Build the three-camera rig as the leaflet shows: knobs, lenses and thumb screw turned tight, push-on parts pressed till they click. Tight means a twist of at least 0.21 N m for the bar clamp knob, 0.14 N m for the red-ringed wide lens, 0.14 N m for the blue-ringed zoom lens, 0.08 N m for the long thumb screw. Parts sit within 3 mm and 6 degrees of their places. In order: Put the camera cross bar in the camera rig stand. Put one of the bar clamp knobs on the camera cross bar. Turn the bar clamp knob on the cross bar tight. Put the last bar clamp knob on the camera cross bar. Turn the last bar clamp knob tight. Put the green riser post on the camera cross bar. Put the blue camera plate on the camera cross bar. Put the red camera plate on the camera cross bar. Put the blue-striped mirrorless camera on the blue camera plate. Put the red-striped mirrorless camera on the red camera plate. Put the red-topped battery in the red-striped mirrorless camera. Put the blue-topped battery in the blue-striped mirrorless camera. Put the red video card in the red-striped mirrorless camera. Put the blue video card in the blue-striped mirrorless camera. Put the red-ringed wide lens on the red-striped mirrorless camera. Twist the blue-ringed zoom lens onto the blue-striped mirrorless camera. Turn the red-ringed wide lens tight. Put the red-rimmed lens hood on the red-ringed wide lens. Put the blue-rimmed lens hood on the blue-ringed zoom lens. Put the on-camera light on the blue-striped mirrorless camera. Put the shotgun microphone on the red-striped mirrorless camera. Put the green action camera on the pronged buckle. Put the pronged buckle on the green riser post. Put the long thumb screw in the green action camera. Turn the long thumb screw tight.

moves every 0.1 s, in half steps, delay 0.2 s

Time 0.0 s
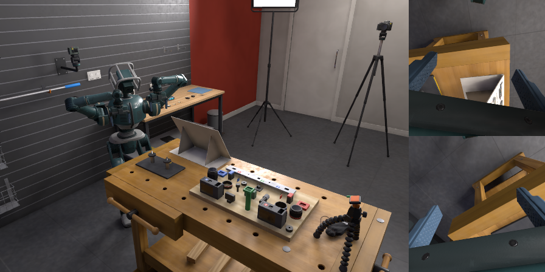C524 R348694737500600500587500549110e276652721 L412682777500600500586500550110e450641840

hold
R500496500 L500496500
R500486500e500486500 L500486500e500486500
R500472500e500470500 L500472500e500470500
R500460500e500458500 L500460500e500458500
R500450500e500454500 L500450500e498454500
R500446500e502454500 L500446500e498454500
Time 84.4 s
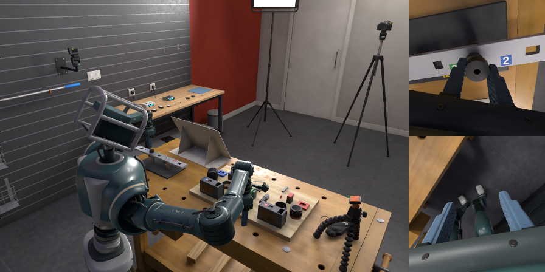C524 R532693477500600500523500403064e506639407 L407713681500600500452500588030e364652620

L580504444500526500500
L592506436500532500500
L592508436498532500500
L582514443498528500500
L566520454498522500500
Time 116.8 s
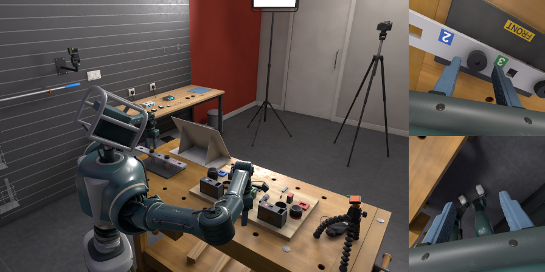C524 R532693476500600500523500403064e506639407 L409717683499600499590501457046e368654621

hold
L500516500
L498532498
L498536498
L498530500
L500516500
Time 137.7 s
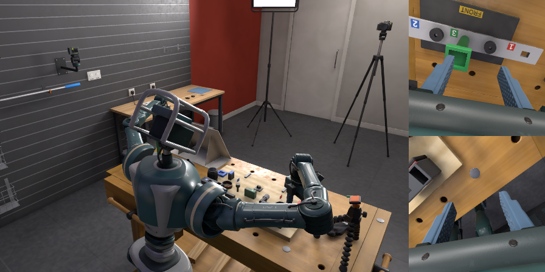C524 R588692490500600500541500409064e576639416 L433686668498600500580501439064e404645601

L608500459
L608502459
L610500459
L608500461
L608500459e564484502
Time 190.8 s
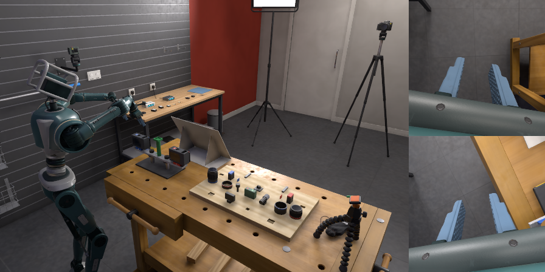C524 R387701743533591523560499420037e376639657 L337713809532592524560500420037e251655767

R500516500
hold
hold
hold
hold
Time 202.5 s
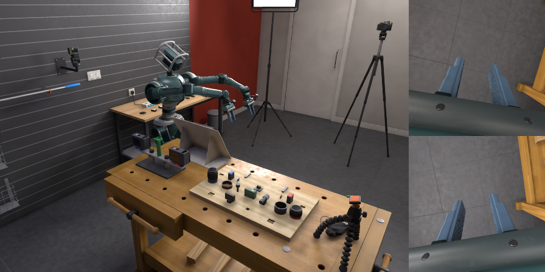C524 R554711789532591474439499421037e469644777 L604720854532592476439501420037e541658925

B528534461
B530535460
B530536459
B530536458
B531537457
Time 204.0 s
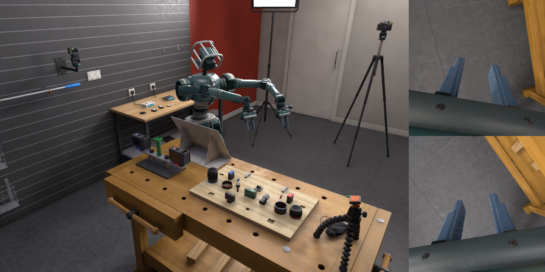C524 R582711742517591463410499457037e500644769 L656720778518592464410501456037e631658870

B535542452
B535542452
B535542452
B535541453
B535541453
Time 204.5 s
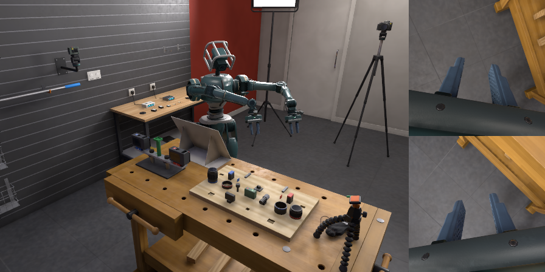C524 R586711722510591460404499473037e511644763 L665720745512592461404501472037e657658839

B535541452
B535541453
B535541453
B534541454
B533540454
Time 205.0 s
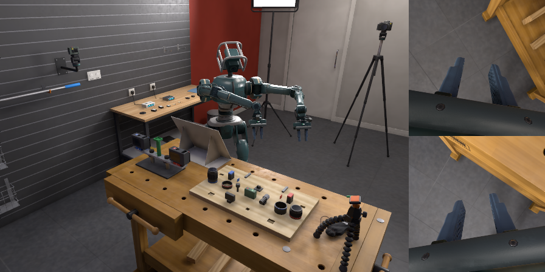C524 R587711701503591459400499490037e520644755 L669720710505592460401501489037e677658805

B533540454
B533539455
B532538456
B531537457
B531537458
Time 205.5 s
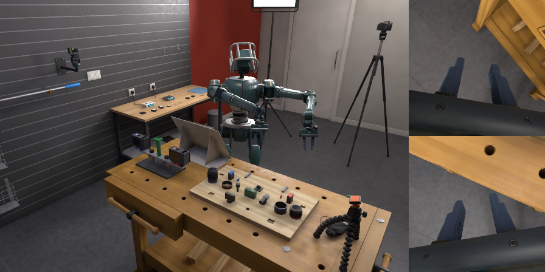C524 R585711682496591459400499507037e527644746 L667720677498592460400501506037e691658769

B531537458
B530536459
B529535460
B528534461
B527533462
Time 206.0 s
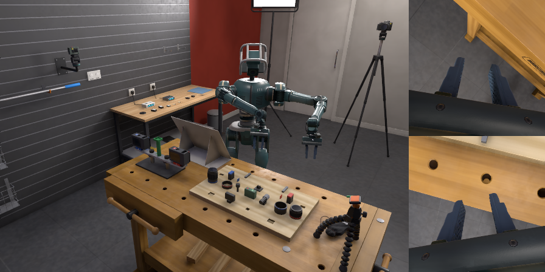C524 R580711664490591461403499522037e533644736 L660720646492592461402501521037e698658734

B527532463
B526531465
B525530466
B524529467
B523528468
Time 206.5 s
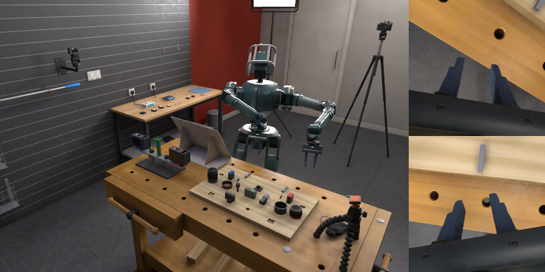C524 R573711649485591462406499535037e536644727 L650720621487592462406501534037e699658702

B522527469
B520526471
B520525472
B519523474
B518521476
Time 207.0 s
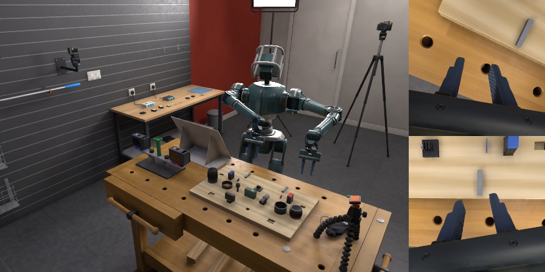C524 R566711638480591464411499546037e538644720 L639720601482592464411501545037e697658676

B516520477
B515519479
B514518480
B513516482
B511515483
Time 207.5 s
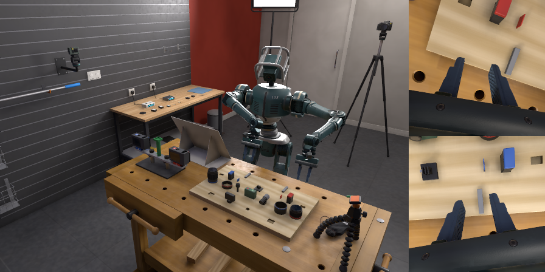C524 R559711630477591466416499554037e539644713 L629720586479592465415501553037e694658656

B510513485
B509512487
B508510489
B507509490
B506507492
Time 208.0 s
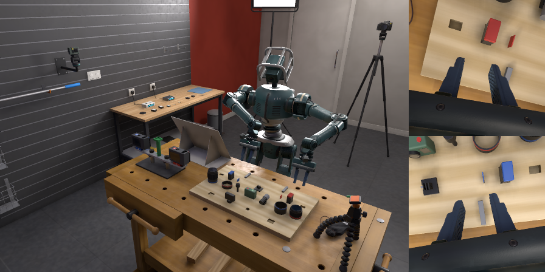C524 R555711625475591468419499558037e539644709 L622720577477592467418501557037e691658643

B505505494
B503504496
hold
hold
hold
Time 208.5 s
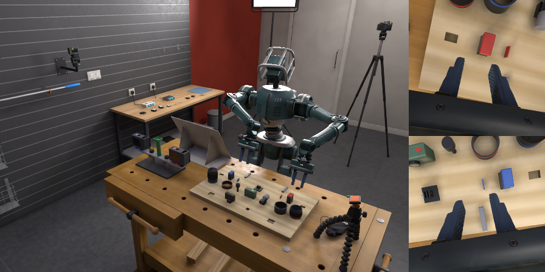C524 R552711622475591468420499561037e539644707 L618720573477592467420501560037e689658637

hold
hold
hold
R487510506 L487506494500502500500
R468524511500502500500 L474516486
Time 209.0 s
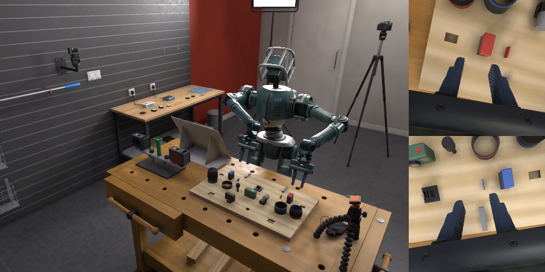C524 R552711622475591468420499561037e539644707 L618720573476592467420501560037e689658637

R442546519500504500500 L459536475500504500500
R428560521500504498500 L456548471500504500500
R431568515 L467546476
R446568505500502500500 L484532485
R470550497 L497514493
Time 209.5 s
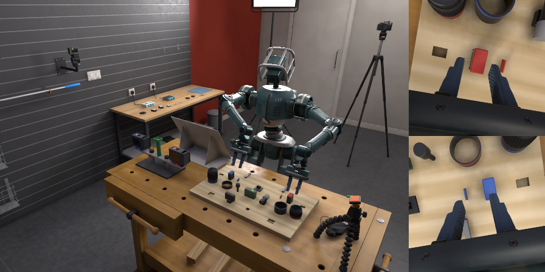C524 R540721626474592469422499562037e533647710 L610728568476592468421500562037e679661634

R487530494
R497510495 L500500500
hold
hold
R500498500500500500463 L500500500500502500463
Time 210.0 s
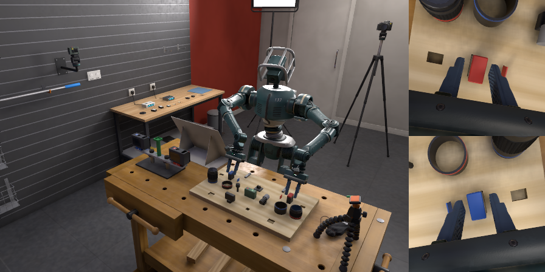C524 R534730625474591469422499563037e531655710 L609731566476592468421501562037e676663634

hold
hold
hold
hold
hold
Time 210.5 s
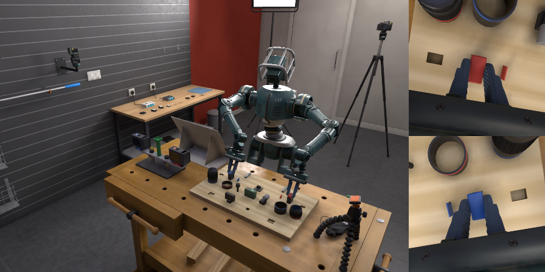C524 R534730625474591469422499563020e531654710 L609731566475592468422501562021e676663634

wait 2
R500488500 L500486500
R500472500 L500470500
R496446501 L495446503
R489432506 L488434510500498500500
R467428519 L468430523
R444432531500498500500 L445438540500496500500
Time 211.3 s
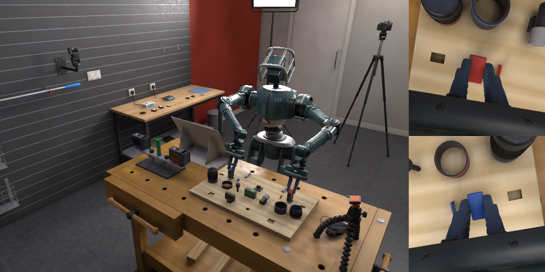C524 R534723625474591469422499563020e530651711 L609723567475592468422500562020e677661634

R425434540500496500500 L426444555
R418438545500494500500 L419448562500496500500
R416438545 L419450562500496500500e450466498
R416438545500496500500 L417448561500496500500
R414438545500496500500 L417448561500496500500
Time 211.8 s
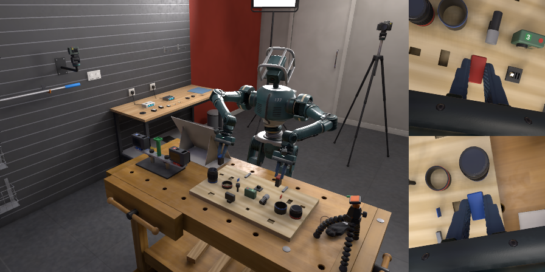C524 R517705635475591468420499560020e519641722 L592708578476591467420500560020e672654633

R413440547500496498500e466478557 L417448563500496500500
R413436547500496500500e473476554 L417448563500496500500
R415436547500496500500 L417448561500496500500
R418438545502496500500 L419450560500494500500
R416438543500496500500 L417448559
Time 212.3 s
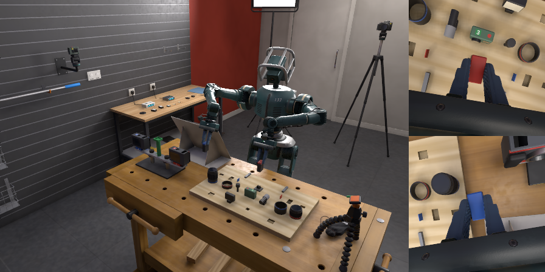C524 R493688647477591467418500557020e507634740 L568693595478591466417501556020e652644635

R418442543500496500500 L422450558500496500500
R427448539500496500500 L430456554500496500500
R451464526 L453470537
R475480514 L475484518
R491492505 L491494505
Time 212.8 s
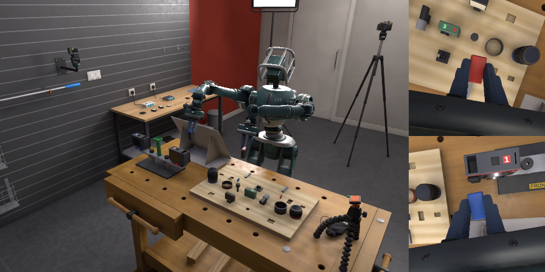C524 R475675657478592467416500554020e504632747 L551682608479591465415501553020e637639641

hold
hold
hold
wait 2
R502500498
L502500498
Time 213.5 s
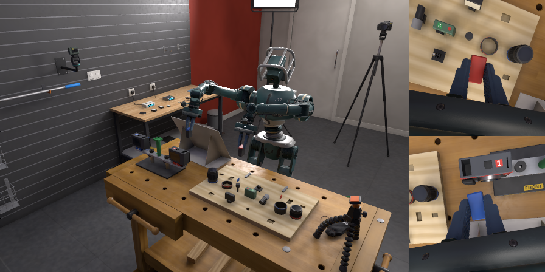C524 R473673658478592467416499554020e504632748 L549681609479591465415501553020e633638642

hold
hold
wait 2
B501498500
B502493499
R500500500 B504488497
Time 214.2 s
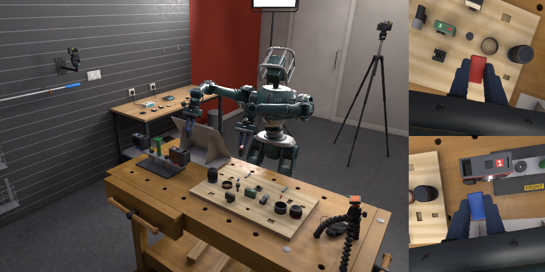C524 R473673658478592467416499554020e504632748 L549681609479591465415501553020e633638642

B506484496
R498500502500498500500 B508479495
R500500500 B510475495
B511472494
B512469493
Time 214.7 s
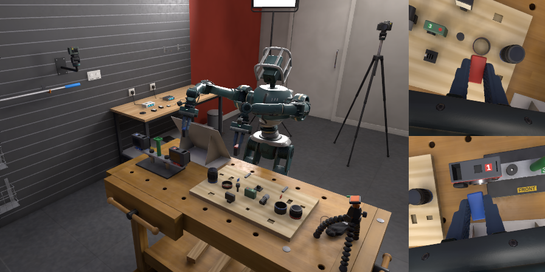C524 R464673662477592467416499555020e494632752 L539681612478591466416500554020e622638645

B512465492
B513463492
B514462492
B515461492
B514462492
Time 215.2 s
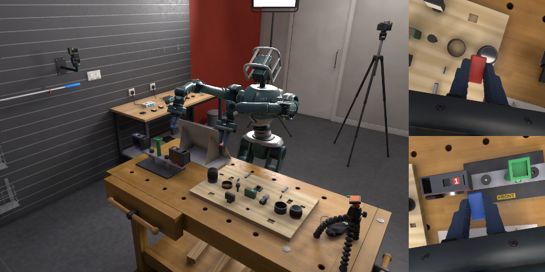C524 R446673670477592467418499557020e480632759 L520681619478591466417501556020e605638649

B514461492
B514463492
B514463492
B513465492
B511469493
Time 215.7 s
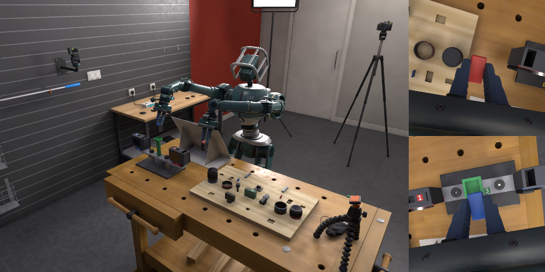C524 R423673681476592468419499559020e459632769 L495681628477591467419501558020e582638655

B510472494
B509475495
B508479496
B506484496
B504489497
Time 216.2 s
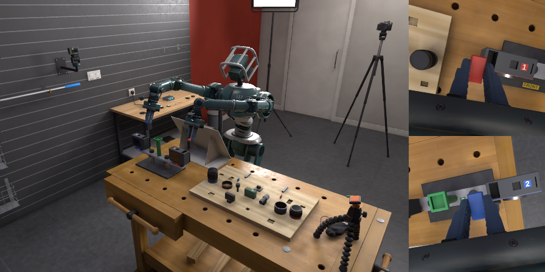C524 R405673691475592469421499561020e444632777 L476681635476591467420501560020e563638661

B502493498
L502498500
hold
hold
hold
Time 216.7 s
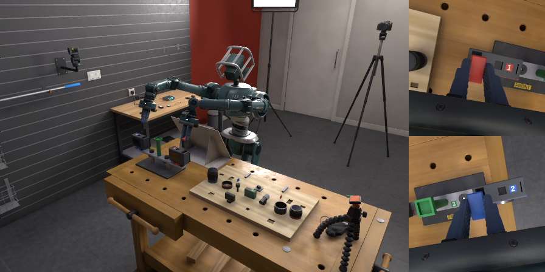C524 R398674694475592469421499562020e438632781 L469681638476591467421501561020e556638663

hold
R496514497 L492512497
R495532495 L487524492
R491556492 L487532492500498500500
R489566492 L495530495
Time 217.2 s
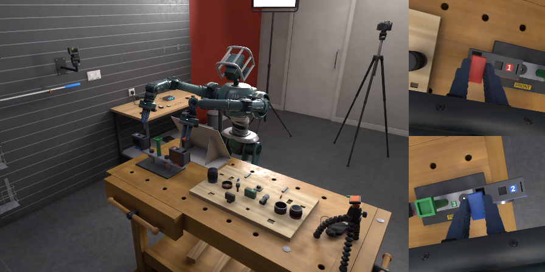C524 R398674694475592469421499562020e438633780 L469682638476591467421501561020e556639663

R493554495 L500518500
R498530500 L502506500
hold
R500502502
L500500500
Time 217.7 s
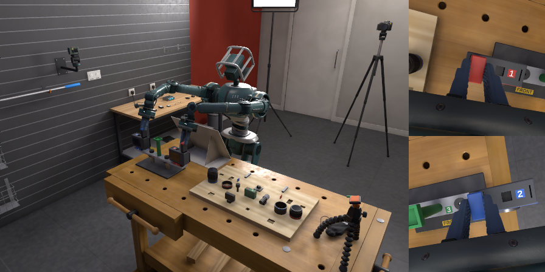C524 R397687692475592469421499562020e437638779 L467688637476591467420501560020e555642663

hold
hold
R500500498
hold
R498502498
hold
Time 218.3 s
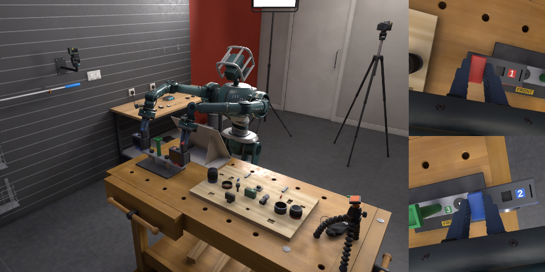C524 R396688692475592469421499562020e437638779 L467688637476591467420501560020e555642663

hold
hold
R502500500 L500502500500502500500
R502502500500500498500 L498504500
R502508500 L500510498
R500514500 L500514500
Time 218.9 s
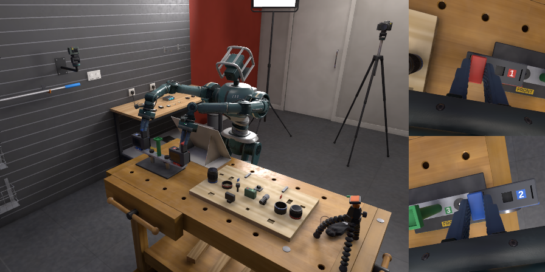C524 R396688692475592469421499562020e437639779 L467688637476591467421501561020e555642663

R500512500 L500512500
L498506500502500500500
hold
hold
hold
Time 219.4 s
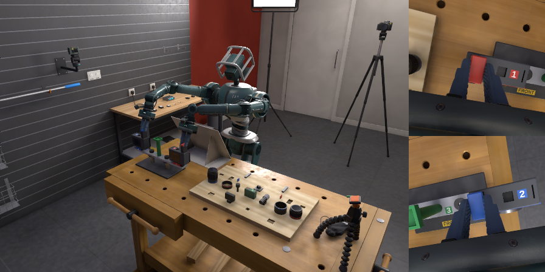C524 R397689692475592468421500562020e436639779 L467690637475591468421500561020e555643663

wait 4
R500500500
R500490500
R500488500 L498500502
R500492500
hold
hold
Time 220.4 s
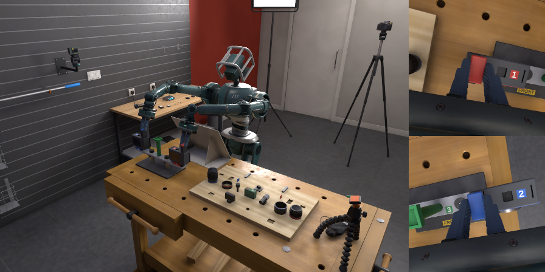C524 R397687692476592469421500562020e437639779 L467690637476592468421500561020e554643663

R498502500
R496506501
R496512501500498498500
R498514502
R500512500502500500500
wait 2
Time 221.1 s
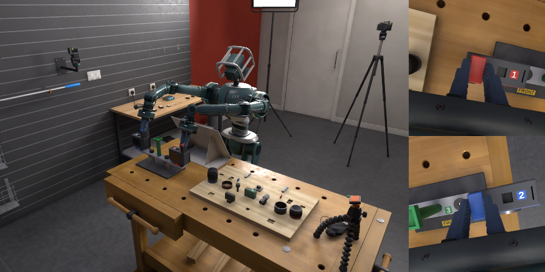C524 R396689692476592469421500561020e437639779 L467690637476592468421501561020e554643663

R498512502
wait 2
R500500502
R500490502
R500490500
R500494498
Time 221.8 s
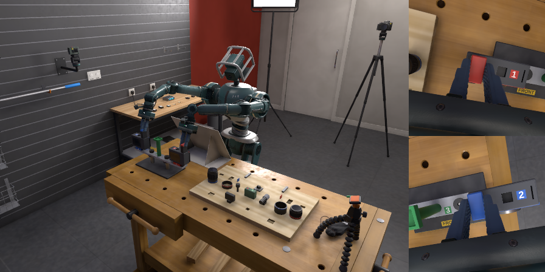C524 R396688692476592470421499561020e437639778 L467690637476592468421500561020e554643663

hold
hold
hold
R500502502500500498500
R500504502
R500510502500502498500
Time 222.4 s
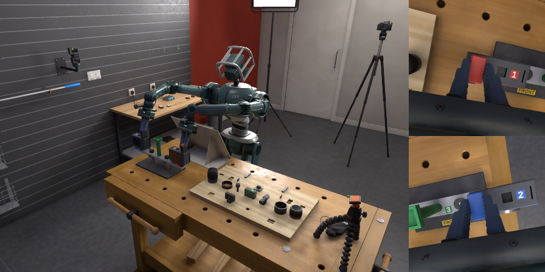C524 R396687692476592470421499561020e437639778 L467690637476592468421501561020e554643663

R500512500
R498512500
R498510500
hold
hold
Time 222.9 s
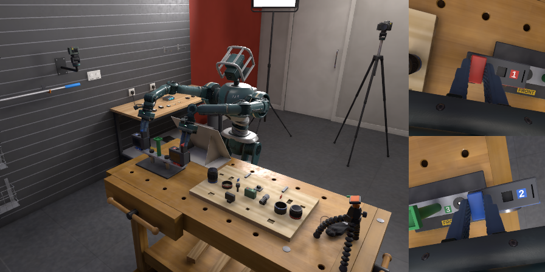C524 R396690692477593471422500562020e437640778 L467690637476591468421501561020e554643663

R498498500500500502500
hold
R498500500 L498502500
R498512500 L498512502
R500526500 L498526502
R500538500 L498538502
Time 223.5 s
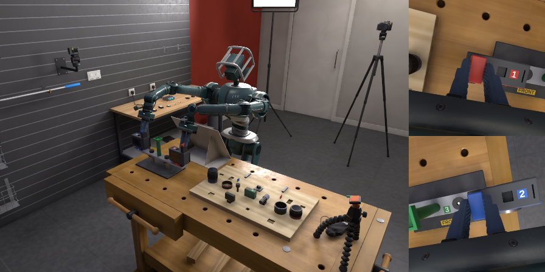C524 R396690692477593471421500562020e437640777 L467690637476592468421500561020e554643663

R498542500 L498542500
R498544498 L496544499
R496544497 L494540499
R495548495 L494544497
R495548495 L494540497
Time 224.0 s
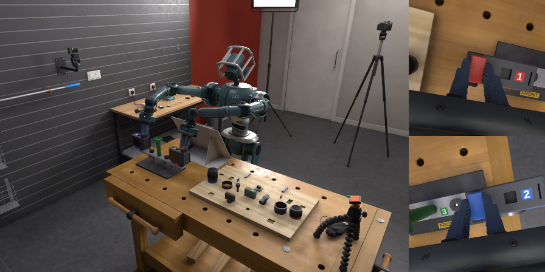C524 R396695692475592470421499562020e436642778 L467696637475591467421500561020e555646662

R495532495 L494528497
R495526495
hold
hold
R496512497 L496512499
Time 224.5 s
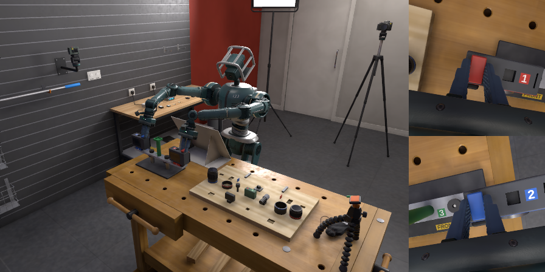C524 R396699692475592470421499562020e436644778 L467700637475591467421500561020e554648662

R498504498503500496515 L498504502502500498515
R498502500 L498502502
hold
R500500502500500500500
R500498500 L502498500
R503486505 L506486503
